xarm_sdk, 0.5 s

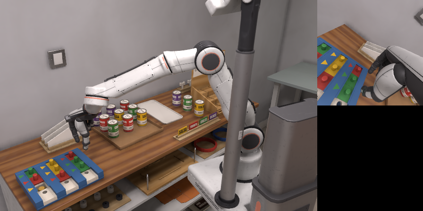R 392 584 129, 4 0 -100, 96 28 4, 27, tips 21 32 177, 22 100 178, 9 62 105, -14 57 94, -31 55 85. Base. Camera -721 735 820, 82 -38 -44, -42 -91 0
arm.set_servo_cartesian([391.6, 584.5, 128.7, 177.7, 0.7, 106.2])
arm.set_gripper_position(170)
arm.move_thumb(21.3, 32.3, 176.9)
arm.move_index(21.9, 100.1, 178.4)
arm.move_middle(9.0, 61.6, 105.2)
arm.move_ring(-13.8, 57.2, 94.0)
arm.move_little(-30.6, 55.3, 84.7)
base.move(0.0, 0.0, 0.0)

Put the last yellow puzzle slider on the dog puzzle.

arm.set_servo_cartesian([392.2, 584.4, 128.6, 177.7, 0.6, 106.2])
arm.set_gripper_position(168)
arm.move_thumb(21.4, 31.6, 176.9)
arm.move_index(21.8, 99.4, 178.3)
arm.move_middle(8.9, 61.9, 105.3)
arm.move_little(-30.3, 55.2, 84.7)
base.move(30.1, -95.5, 0.1)
